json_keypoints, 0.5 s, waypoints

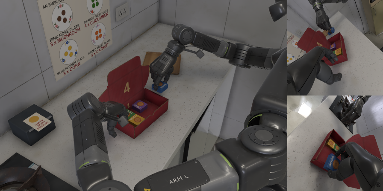R 479 -109 116, 17 -2 -98, 10 99 0, 30, tips 15 14 125, 15 73 125, 7 45 63, -10 43 56, -22 42 51. L 461 182 121, 2 -14 -99, -17 98 -14, 40, tips 15 -19 124, 24 -74 125, 6 -74 125, -10 -40 66, -21 -39 60. Base. Camera 14 676 777, 45 -65 -62, -82 -57 0
{"right": {"points": [458.1, -106.9, 234.6, 476.4, -134.0, 116.5, 481.4, -84.4, 116.4], "thumb": [14.5, 14.3, 124.5], "index": [14.9, 73.2, 125.4], "middle": [6.7, 45.0, 62.8], "ring": [-10.1, 43.2, 55.5], "little": [-21.9, 41.7, 50.6]}, "left": {"points": [459.0, 198.7, 239.5, 456.0, 211.5, 116.6, 466.2, 153.3, 124.7], "thumb": [14.9, -19.3, 124.2], "index": [23.9, -73.9, 125.3], "middle": [6.2, -73.8, 124.9], "ring": [-10.0, -39.8, 66.2], "little": [-21.3, -39.0, 59.6]}, "base": [0.0, 0.0, 0.000]}

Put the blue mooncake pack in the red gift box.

{"right": {"points": [466.6, -42.8, 210.6, 485.8, -62.1, 92.4, 489.1, -27.2, 92.4], "thumb": [15.0, 26.5, 123.3], "index": [16.2, 61.3, 123.3], "middle": [6.7, 45.1, 62.8], "ring": [-10.2, 43.5, 55.3], "little": [-21.2, 40.8, 51.2]}, "left": {"points": [457.8, 199.0, 239.7, 456.0, 211.8, 116.6, 466.1, 153.2, 125.1], "thumb": [14.6, -19.2, 123.9], "index": [23.6, -74.6, 125.5], "middle": [6.1, -74.6, 125.1], "ring": [-10.0, -39.8, 66.0], "little": [-21.2, -39.2, 59.5]}, "base": [0.0, 0.1, 0.000]}
